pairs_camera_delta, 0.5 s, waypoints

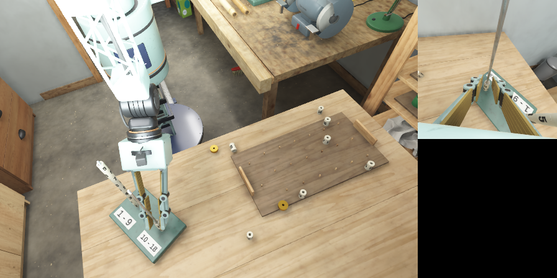R -151 230 739, 8 97 22, -99 5 11, 29. Camera 805, -12 -57 -81

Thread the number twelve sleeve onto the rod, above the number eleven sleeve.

position x=+4 y=-38 z=+17 rotation rx=+0.0 ry=-0.3 rz=-0.5
